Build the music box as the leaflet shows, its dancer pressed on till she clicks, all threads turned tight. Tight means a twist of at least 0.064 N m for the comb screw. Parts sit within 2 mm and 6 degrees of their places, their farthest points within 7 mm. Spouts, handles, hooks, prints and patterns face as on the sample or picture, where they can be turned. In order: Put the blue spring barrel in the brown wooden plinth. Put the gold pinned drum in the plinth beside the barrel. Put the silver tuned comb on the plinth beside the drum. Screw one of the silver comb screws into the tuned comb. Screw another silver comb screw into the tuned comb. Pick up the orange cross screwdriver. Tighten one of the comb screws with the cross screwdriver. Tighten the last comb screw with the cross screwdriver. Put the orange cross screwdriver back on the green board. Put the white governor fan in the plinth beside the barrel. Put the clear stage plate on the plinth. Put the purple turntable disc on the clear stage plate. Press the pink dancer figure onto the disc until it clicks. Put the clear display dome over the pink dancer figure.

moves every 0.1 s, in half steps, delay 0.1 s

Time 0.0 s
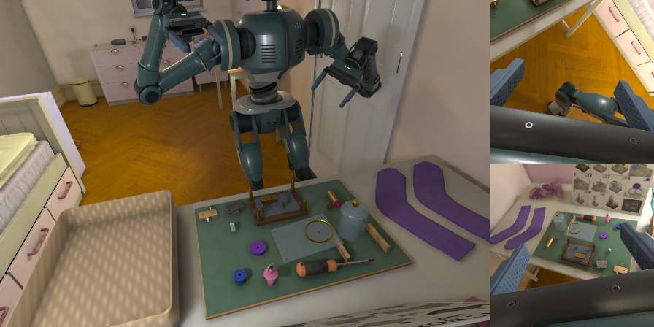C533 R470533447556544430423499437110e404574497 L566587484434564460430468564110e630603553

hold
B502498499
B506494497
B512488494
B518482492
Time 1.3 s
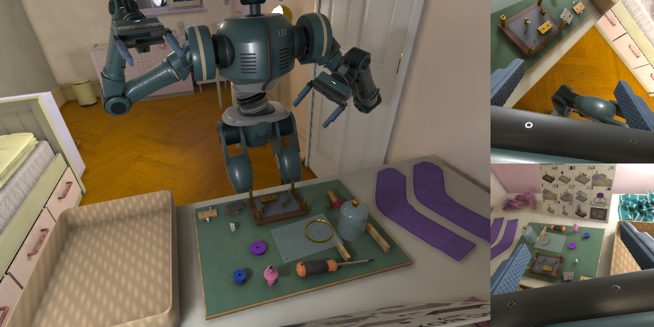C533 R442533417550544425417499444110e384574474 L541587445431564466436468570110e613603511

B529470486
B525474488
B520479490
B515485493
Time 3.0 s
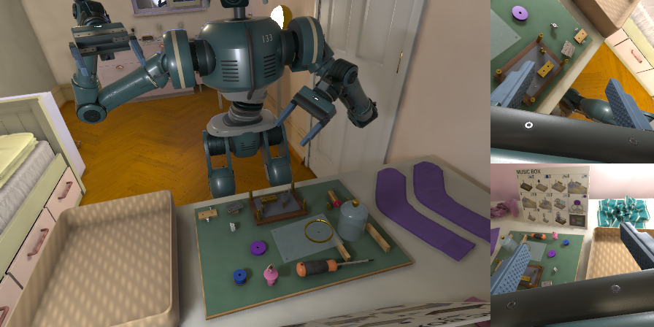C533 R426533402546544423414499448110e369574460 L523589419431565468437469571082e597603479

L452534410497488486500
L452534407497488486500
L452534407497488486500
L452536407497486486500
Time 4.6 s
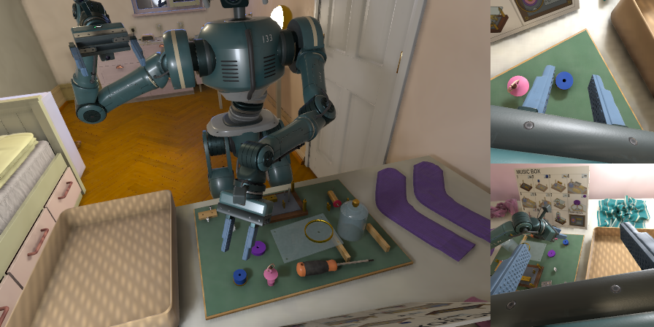C533 R426533402546544423414499448110e368574460 L487622346474583450411500545042e545579434

hold
L500500500500500500500
hold
L500502500
L500512500
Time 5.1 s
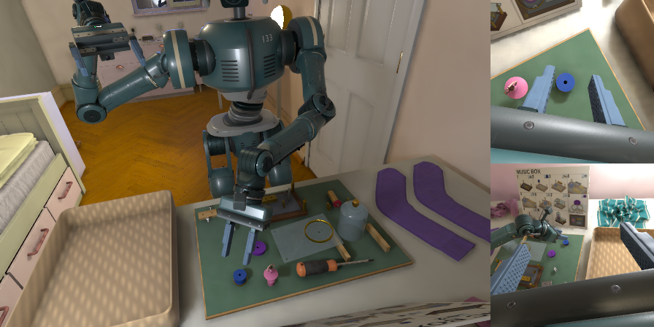C533 R426533402546544423414499448110e369574460 L487624346475583450411500545042e545579434

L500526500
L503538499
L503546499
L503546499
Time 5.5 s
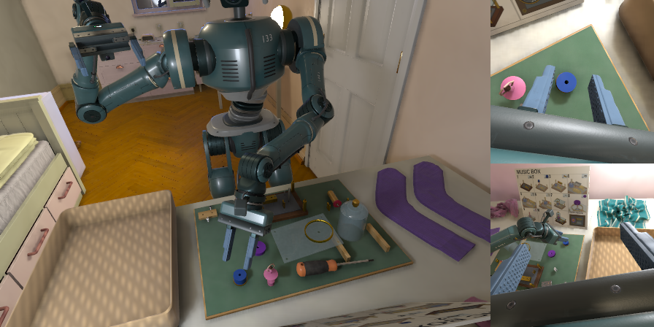C533 R426533402546544423414499448110e369574460 L487629346475583450411500545042e544580434

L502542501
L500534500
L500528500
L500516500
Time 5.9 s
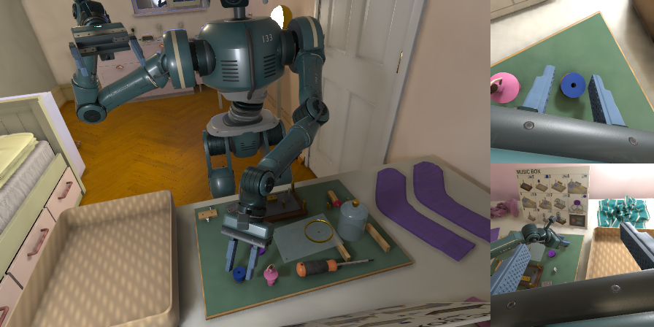C533 R426533402546544423414499448110e369574460 L487638345475583450411500545042e541582436

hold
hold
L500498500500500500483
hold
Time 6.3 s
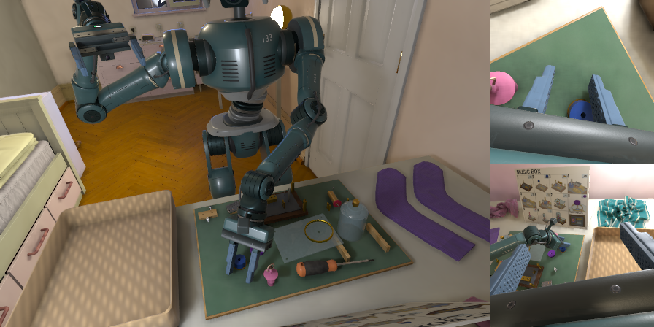C533 R426533402546544423414499448110e369574460 L487640345475583450411500545042e540583436

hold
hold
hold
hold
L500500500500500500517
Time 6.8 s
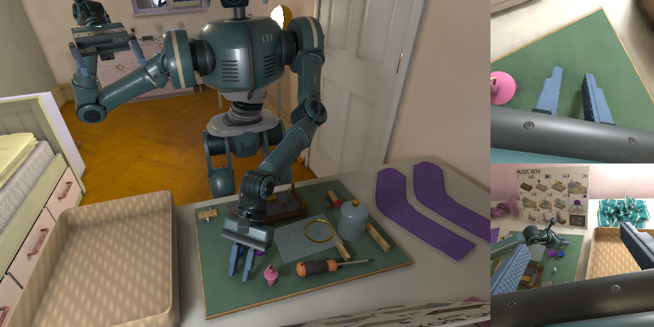C533 R426533402546544423414499448110e369574460 L487640345475583450411500545025e540583436

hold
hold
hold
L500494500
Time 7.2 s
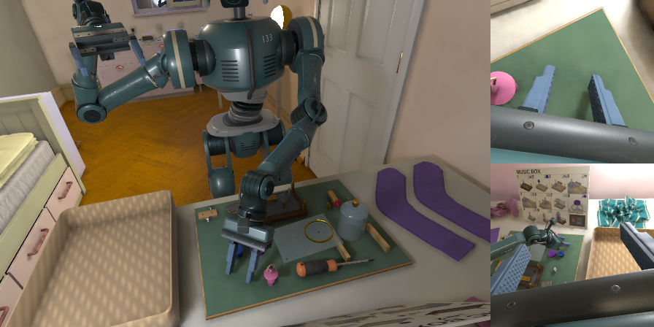C533 R426533402546544423414499448110e369574460 L487640345475583450411500545042e540583436

L500482500
L502466501
L501452506
L496448526501500498500
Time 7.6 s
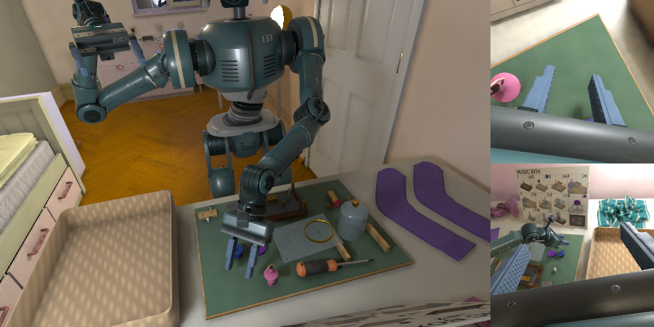C533 R426533402546544423414499448110e369574460 L487635346475583450411500545042e542582435

L490456562
L490482581503498499500
L491516579
L491534556503500499500
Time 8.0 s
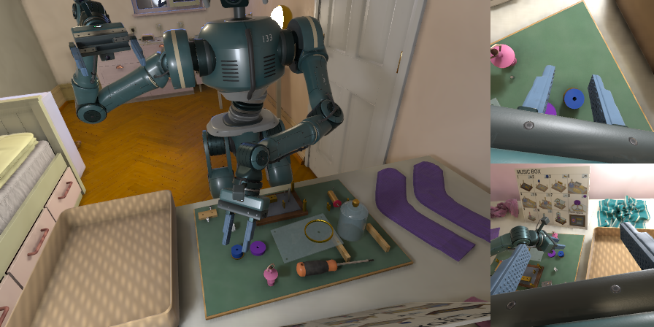C533 R426533402546544423415499448110e369574460 L486628359476583450410500544042e552585437

L495536527
L499524506
hold
L500504500
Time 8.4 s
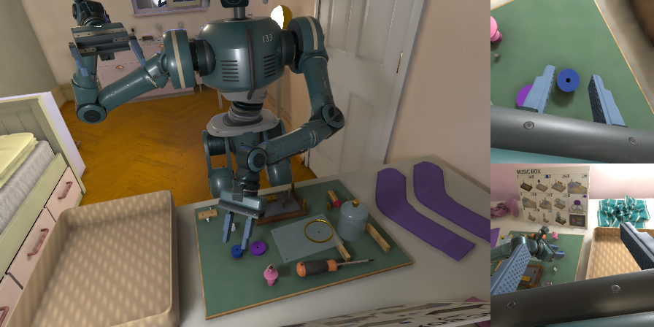C533 R426533402546544423414499448110e369574460 L485634364476584451410500544042e555590440

hold
hold
L501506498
L502512497
L503520499501502498500
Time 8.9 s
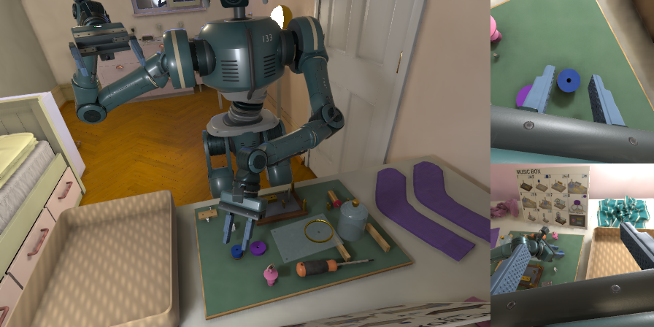C533 R426533402546544423414499448110e369574460 L485635364476584451410500544042e554590440

L503524499
L500520500
L500516500
hold
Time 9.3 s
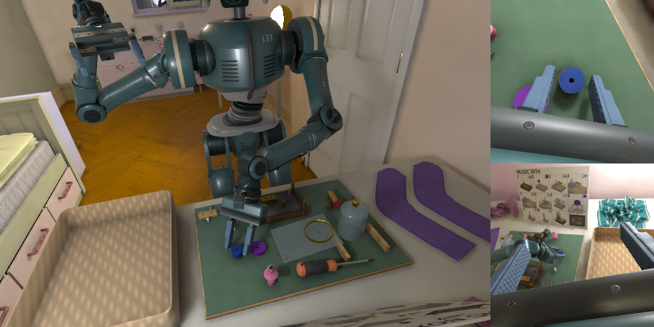C533 R426533402546544423414499448110e369574460 L485640364476584452411500545042e554591440

hold
L500500500500500500483
hold
hold
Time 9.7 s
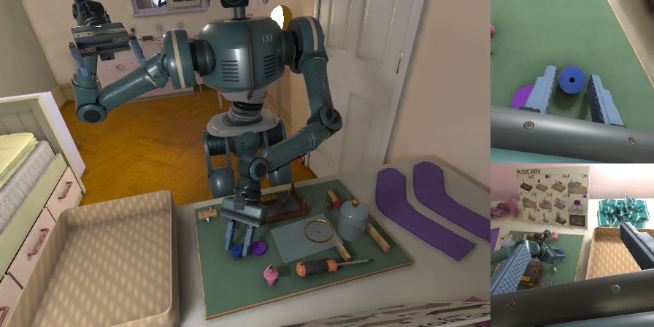C533 R426533402546544423414499448110e369574460 L485640364476584452411500545035e553591441

hold
hold
L500500500500500500494
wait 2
L500488500
L502472501
L507454507
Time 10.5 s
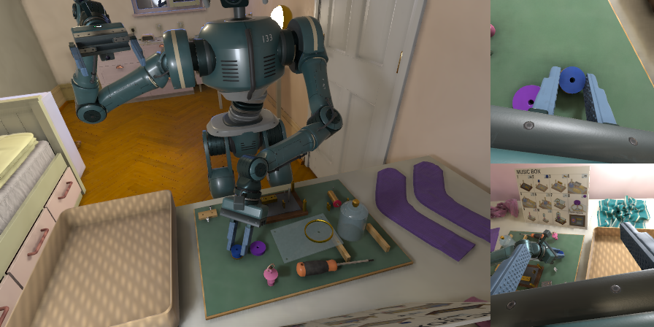C533 R426533402546544423414499448110e369574460 L485640364476584452411500545029e554591441

L518444520
L538444542501500503500e556506511
L554450561
L564458572
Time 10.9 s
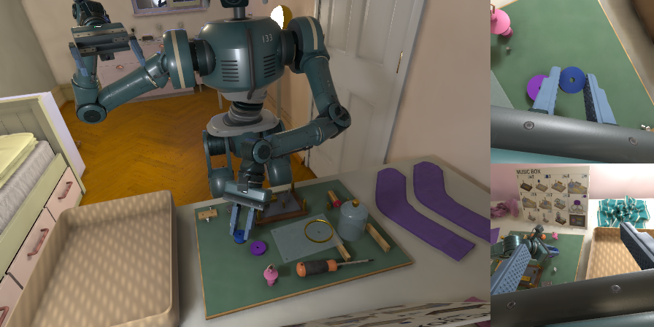C533 R426533402546544423415499448110e369574460 L489629369476584452411500545029e562590441

L566462576
L568466577
L568468577
L568470577502498501500
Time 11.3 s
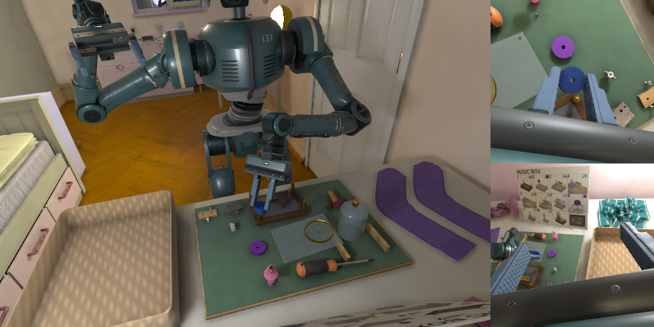C533 R426533402546544423415499448110e369574460 L504620385475584451411500545029e579592448

L568474577
L567482574
L561496568
L542516547
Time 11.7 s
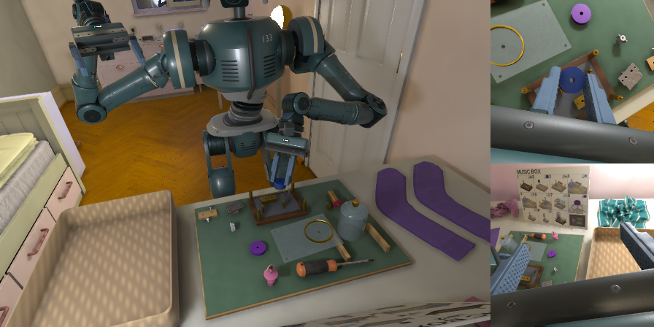C533 R426533402546544423415499448110e369574460 L518614401475584451410499544029e595591459

L519534523
L505536508
L501530503
L502516501
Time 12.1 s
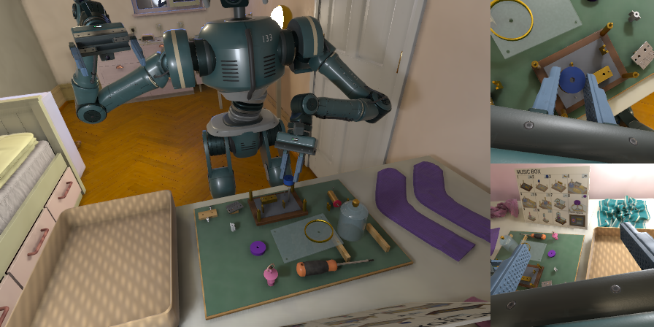C533 R426533402546544423414499448110e369574460 L523619408475584452410499544029e601593467

hold
hold
hold
L500502500
L501502498
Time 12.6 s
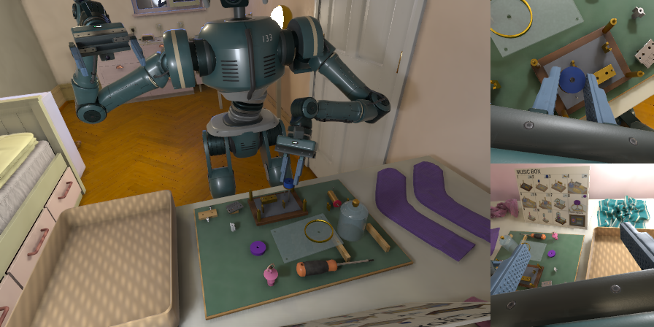C533 R426533402546544423414499448110e369574460 L524621408476584452410499544029e601593468

L501506498
L501508498
L500510500
L500510500
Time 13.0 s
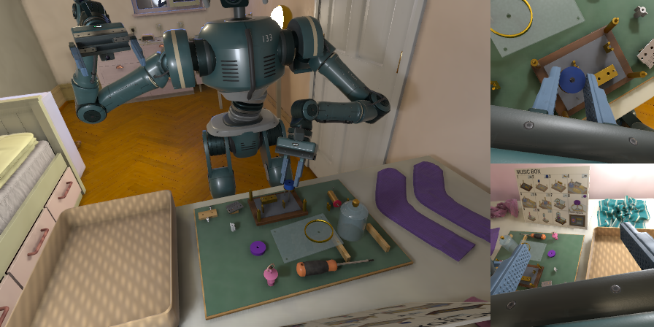C533 R426533402546544423414499448110e369574460 L524623408476584452410499544029e601593469

L500510500
L500512500
L500512500
L500510500
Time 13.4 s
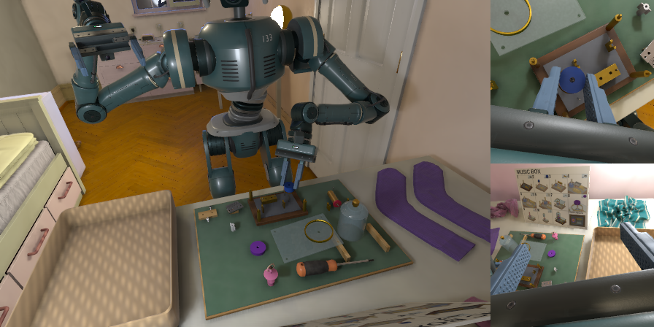C533 R426533402546544423414499448110e369574460 L524625408476584452410499544029e601594470

L500510500
L500510500
L500510500
L500510500
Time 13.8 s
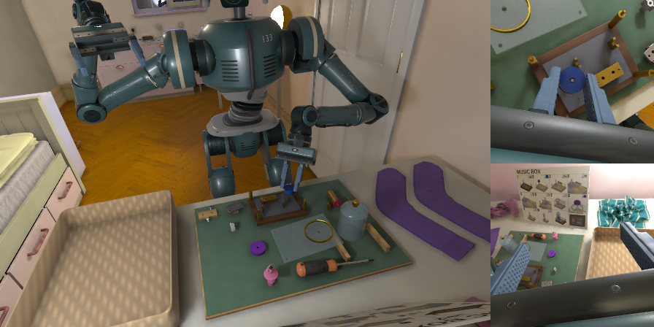C533 R426533402546544423414499448110e369574460 L524627408476584452410499544029e601595471

L500510500
L500510500
L500510500
L500512500
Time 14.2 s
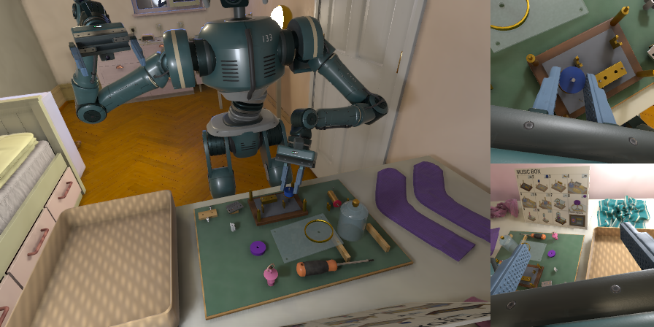C533 R426533402546544423414499448110e369574460 L524630408476584452410499544029e601596471

L500512500
L500510500
L500510500
L500510500
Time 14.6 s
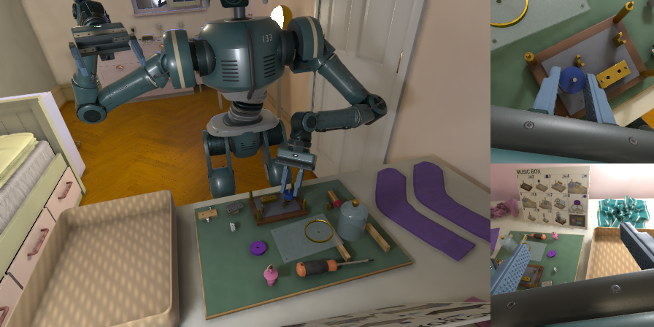C533 R426533402546544423414499448110e369574460 L524632408476584452410499544029e601596472

L500510500
L500510500
L500510500
L500510500
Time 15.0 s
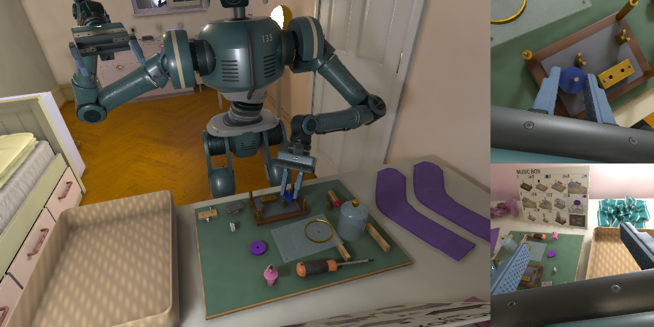C533 R426533402546544423414499448110e369574460 L524634408476584452410499544029e601597473

L500510500
L500510500
L498508499
hold
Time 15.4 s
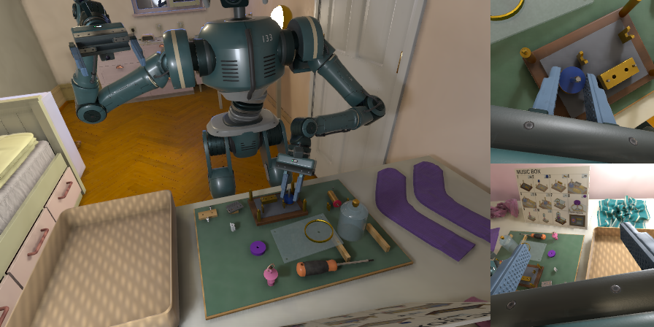C533 R426533402546544423414499448110e369574460 L524636408476584452410499544029e600598474

hold
hold
L500500500500500500510
L501498498500500500507
L501486498
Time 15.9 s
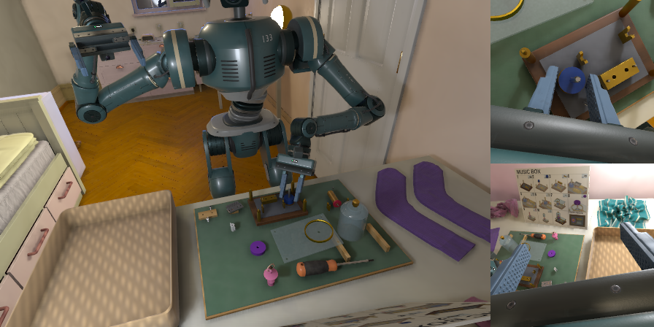C533 R426533402546544423414499448110e369574460 L524636408476584451410500544039e600598474

L500474500499502497500
L502466501498512492500
L503464499499526483500
L509462501499540476500
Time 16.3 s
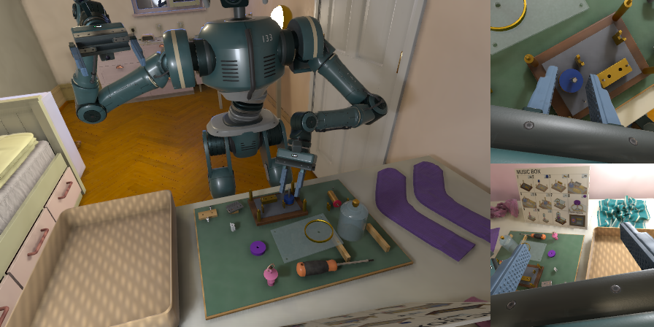C533 R426533402546544423414499448110e369574460 L524631408476585452413504550036e601596472

L512464503498550468500
L520468503498556466500
L524470503498558466494
L531476503499560467500
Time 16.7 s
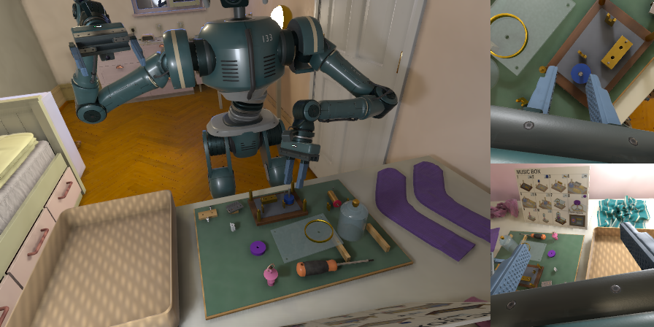C533 R426533402546544423414499448110e369574460 L527623408480589459441523578035e604587464

L536482503500560469500
L540488504502560471500
L545490504502560471500
L547494503502562473500
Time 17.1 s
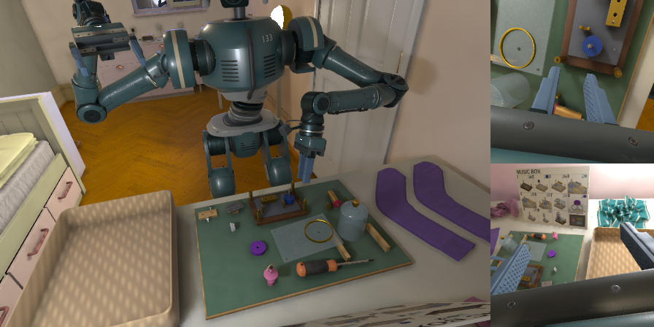C533 R426533402546544423414499448110e369574460 L535619409485593467487531594030e608577462

L552498504502562473500
L552504504504564474500
L550506503505564477500
L547510503505564480500
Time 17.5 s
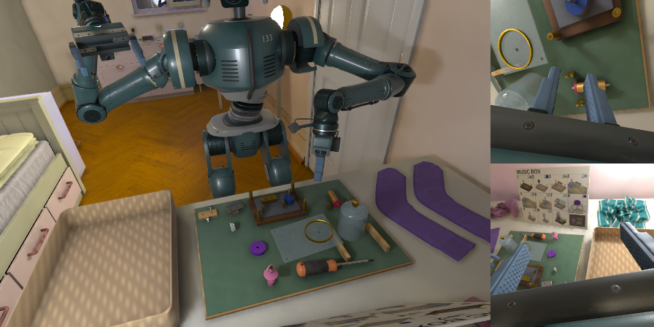C533 R426533402546544423414499448110e369574460 L546619410490596475537527589030e613569464

L543514503505564480500
L537520504507564481500
L533524504509566482500
L526528504509566482500
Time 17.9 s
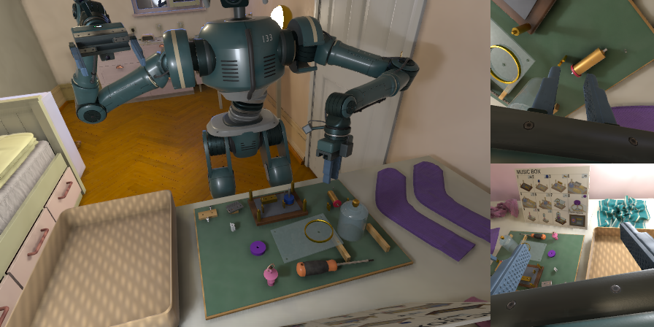C533 R426533402546544423414499448110e369574460 L555623410494599484577515562030e616566467

L521532504509564485500
L514534504510558487500
L508534502508550491500
L503530502504532493500
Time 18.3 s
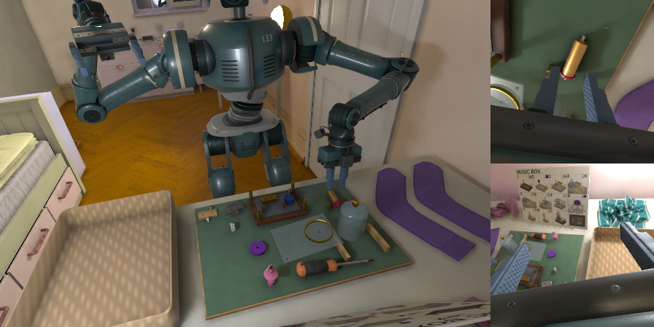C533 R426533402546544423414499448110e369574460 L559630411499600492597502523030e615566465

L502524501502514497500
L500514500
hold
L500500500500500500500
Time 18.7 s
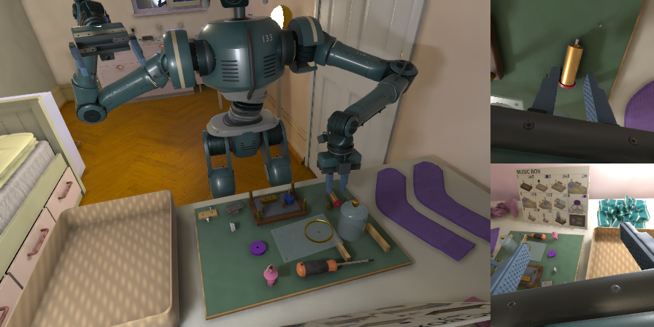C533 R426533402546544423414499448110e369574460 L559634411501600494599500512030e614567464

hold
L500500500
L497508501
L497518501
L497526501
L500530500
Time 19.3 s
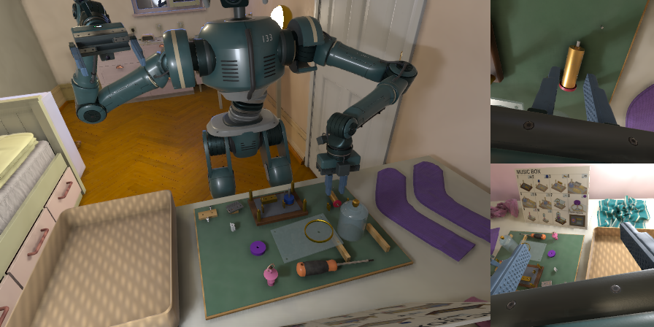C533 R426533402546544423414499448110e369574460 L559636411501600494599500512030e613568464

L500528500
L500522500
hold
hold
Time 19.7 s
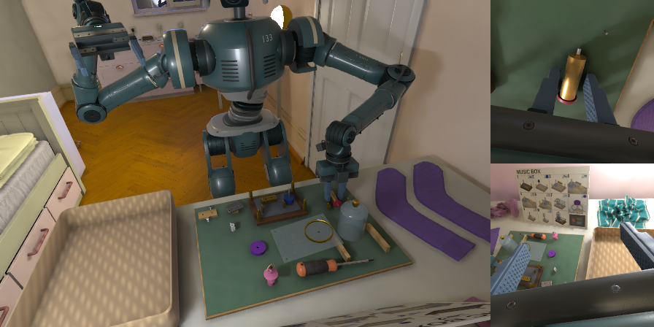C533 R426533402546544423414499448110e369574460 L559642411501600494599500512030e612570463

L500500500499500502484
hold
hold
hold
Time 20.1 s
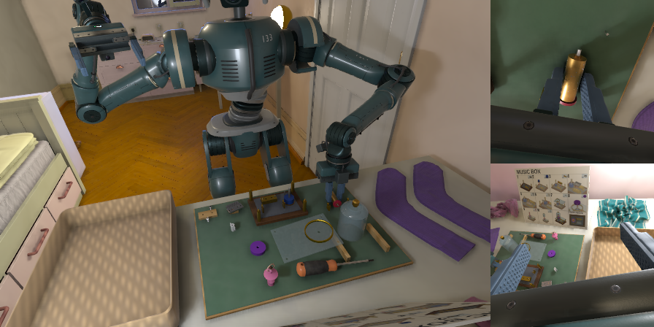C533 R426533402546544423414499448110e369574460 L559642411500600493599501512019e612570464

hold
L500500500500500500494
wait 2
L498488499
L498474499500498500500
L500458500500490500500
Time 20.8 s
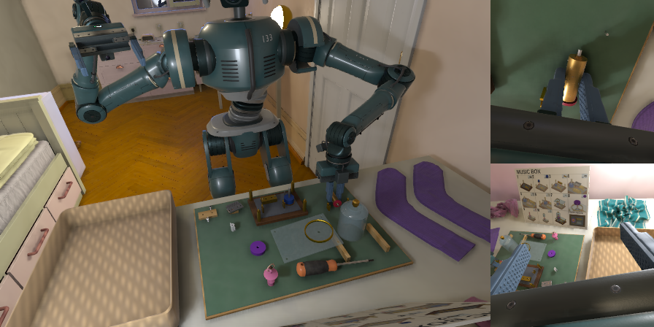C533 R426533402546544423414499448110e369574460 L559641411500600493599501512018e613570464

L498450499500480500500
L492442498502466501500
L483436497503454502500e498478485
L473440495502448504500e490478475
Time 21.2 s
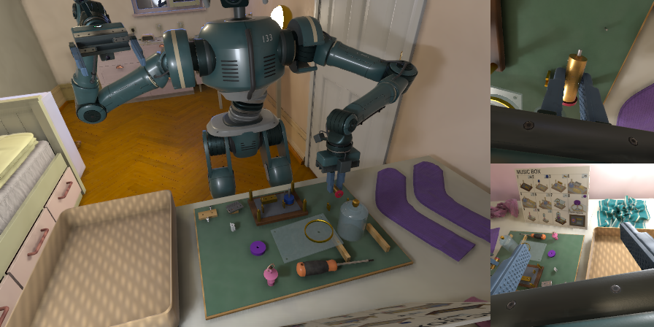C533 R426533402546544423414499448110e369574460 L558631411501600494596501527018e613567463

L463446491501448503500
L452458489502448501500
L445468487502446501500
L434478485502446504500
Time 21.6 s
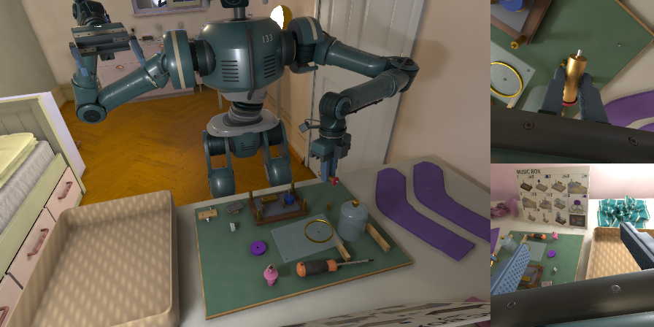C533 R426533402546544423414499448110e368574460 L550619410501600495579502562018e610563457

L428486484501446503500
L419494483502446501500
L417500482502448501500
L419508483501448503500
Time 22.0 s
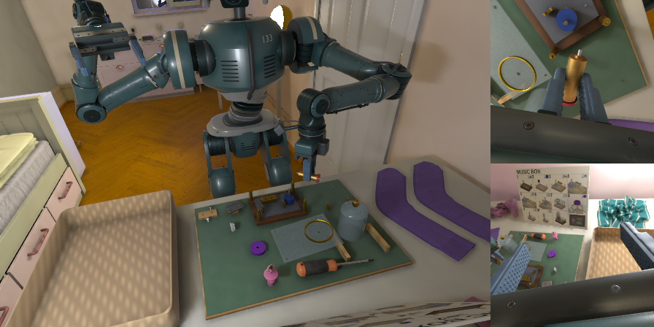C533 R426533402546544423414499448110e368574460 L535616406501600497548502588018e598565446

L423512483501446503500
L431520486502446501500
L442528488500448500500
L457538490500450500500
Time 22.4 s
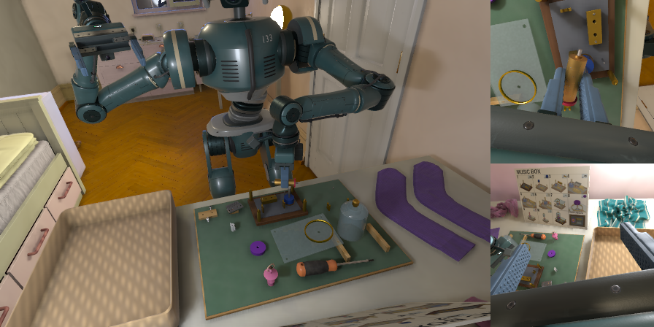C533 R426533402546544423414499448110e368574460 L518618403500600499510501599018e584569437

L471544494501456503500
L485544498499470502500
L496540500500484500500
L500532500500492500500
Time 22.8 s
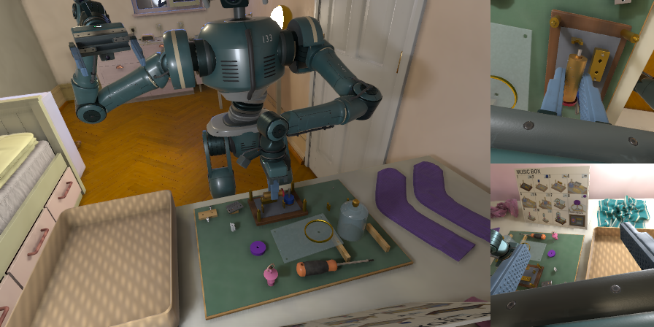C533 R426533402546544423414499448110e368574460 L511627401500600500479500598018e577575437

L500526500
hold
L499504502
hold
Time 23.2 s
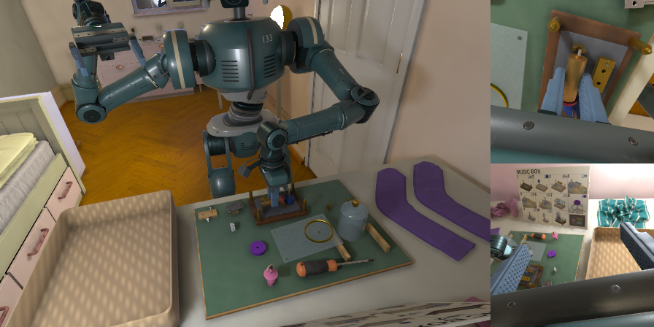C533 R426533402546544423414499448110e368574460 L511633401500600500475500597018e576577437

hold
hold
L501502498500502500500
L501504498
L500506500
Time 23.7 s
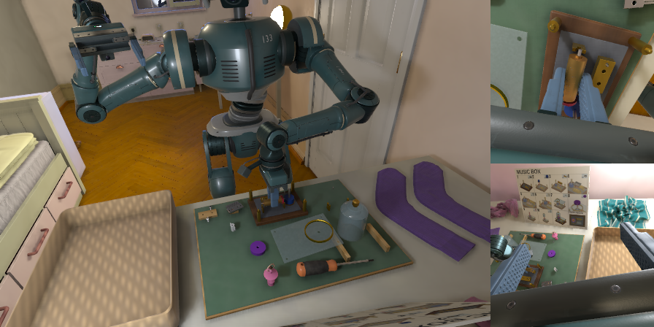C533 R426533402546544423414499448110e368574460 L511633401500600500476500597018e576577437

L500508500
L500510500
L500510500
L500508500
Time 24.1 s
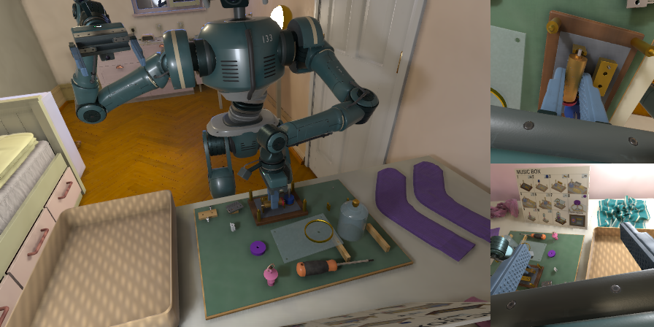C533 R426533402546544423414499448110e368574460 L511635401500600500476500597018e576578438

L500508500
L500510500
L500510500
hold
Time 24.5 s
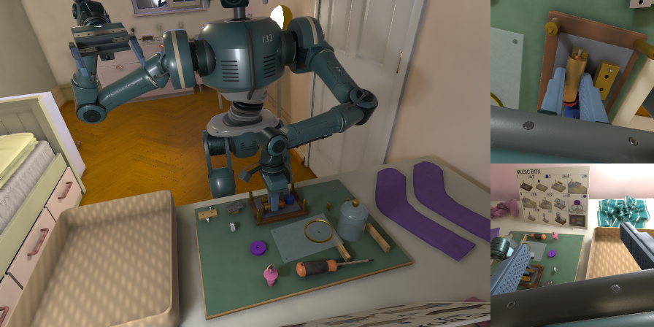C533 R426533402546544423414499448110e368574460 L511637401500600500476500597018e576579438

hold
L500502500500500500510
L500498500500500500507
L500486500
